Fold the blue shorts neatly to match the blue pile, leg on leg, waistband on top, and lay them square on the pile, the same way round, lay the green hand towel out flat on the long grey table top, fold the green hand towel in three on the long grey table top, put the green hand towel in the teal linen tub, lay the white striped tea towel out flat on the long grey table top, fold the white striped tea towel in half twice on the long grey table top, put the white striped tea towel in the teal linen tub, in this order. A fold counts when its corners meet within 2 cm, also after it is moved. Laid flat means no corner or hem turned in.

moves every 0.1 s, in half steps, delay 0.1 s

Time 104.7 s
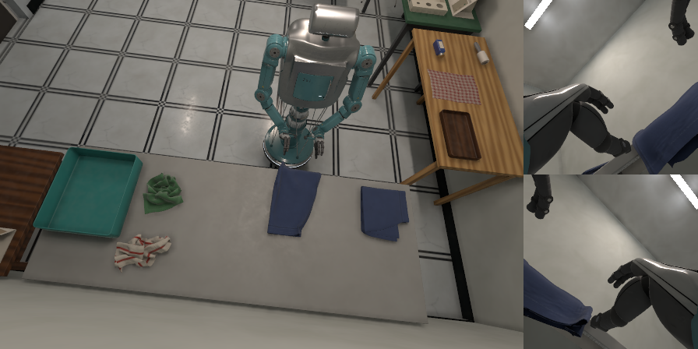C567 R559842435490521403498402479070t515504625i521589626m504589625e522808518 L611842430490521403502598521069t515495624i522411626m504411626e663807504

R500542500e495544494 L500542500e504544496
R500536500e491542495 L500538500e508542495
R500524500e484540497 L500524498e516540497
Re488522499 Le514522499
hold
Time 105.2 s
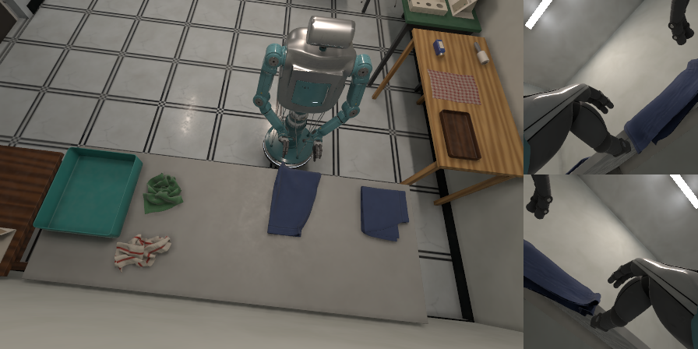C567 R559852435490521403498402479070t515504625i521589626m504589625e520819517 L611852429490521403502598521069t515495624i522411626m504411626e665818502

hold
hold
hold
hold
R500498500
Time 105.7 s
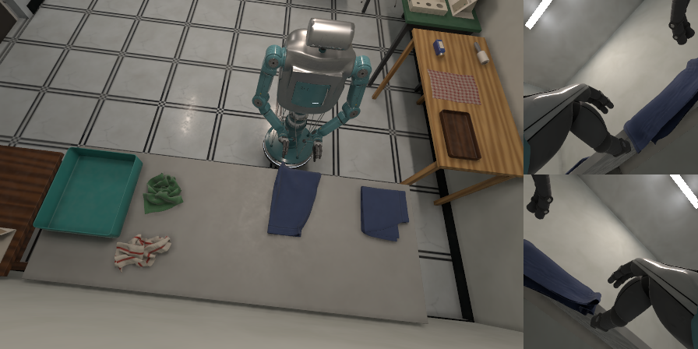C567 R559853435490521403498402479070t515504625i521589626m504589625e519819517 L611852429490521403502598521069t515495624i522411626m504411626e666819502

Re488514501 L500498500e514512501
Re480524504 Le524522500
R498500500498500500500e474530504 Le528530499
R500498500e474532504 Le528530499
Re472534505 Le528534497
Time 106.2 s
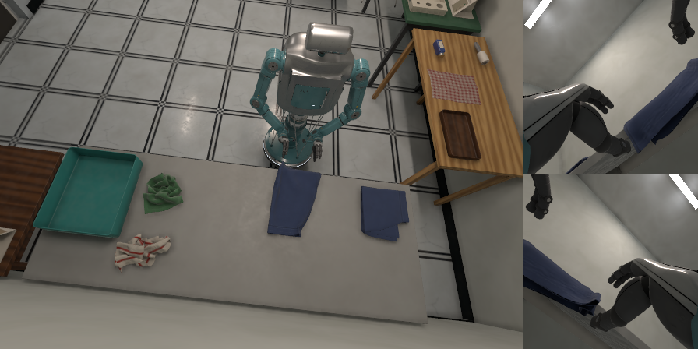C567 R559852435490521403498402479070t515504625i521589626m504589625e516823518 L611852429490521403502598521069t515495624i522411626m504411626e670823502

R500500500500500500500e474534504 L500500500e526532498
Re478530502 Le520530498
Re484526501 Le516526499
R500502500e488520501 L500502502e512518499
Re494512499 Le506512497
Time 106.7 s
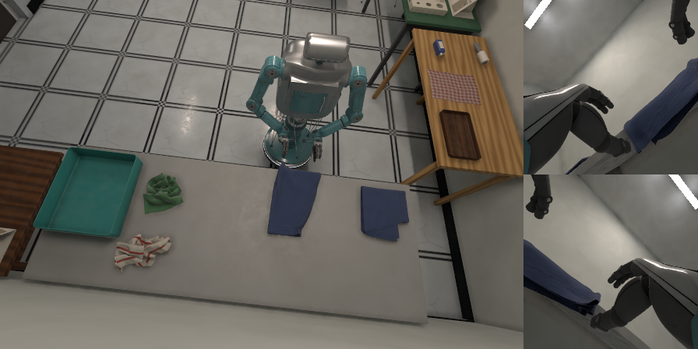C567 R559852435490521403498402479070t515504625i521589626m504589625e510831519 L611852429490521403502598521069t515495624i522411626m504411626e676831502

hold
R500500500
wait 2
L498502500t500502500i500499500m500498500
R500502500500498500500i500501500m500501500 L496504500498502500500t500503500i500497500m500497500
R498502500498496500500 L494504501496504500500t500503500m500497500
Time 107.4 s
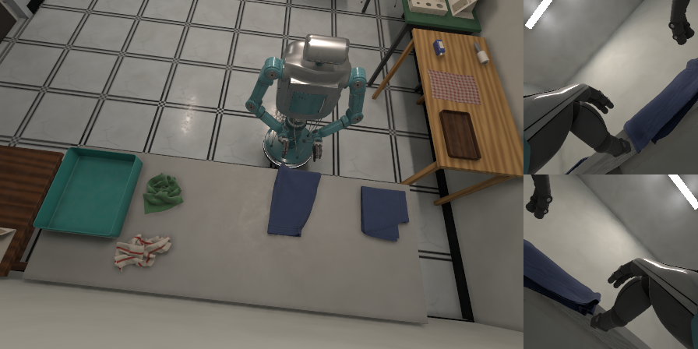C567 R559852435490521403498402479070t515504625i521589626m504589625e509833519 L611853430490521403502598521070t515496625i522411626m504411626e677832502

R498502500498496500500t500499500 L492506499496504500500t500503500i499497500m501497500
R498502500498496500500 L492506497496504500500t500503500i499497500m501497500
R498502500498494500500i500501500m500501500 L490506497494504501500t500503500i500497500m500497500
R498502498496494500500 L490506497494506503500t500504500i500496500m500496500
R498502498496494500500t500499500i500501500 L489508495494506503500
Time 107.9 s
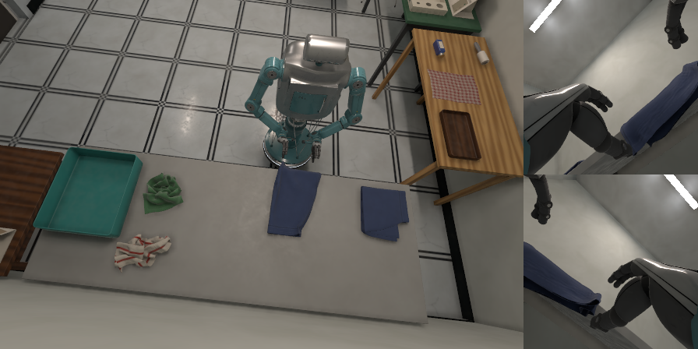C567 R559853435494519402499402481072t515503625i521590626m504590625e507832518 L609854429486517402502599516080t515500625i521406626m504406626e674833500

R498502498 L489508493494506501500t500504500i500496500m500496500
R498502498498496500500i500501500m500501500 L489508493494506501500t500503500m500496500
R498502496496494500500 L489508491496504500500t500504500i500496500m500495500
R498502496496494500500t500499500i500501500 L489508489496504500500t500503500
R497502494496494500500 L489506487494504501500t500504499i500496499m500496499
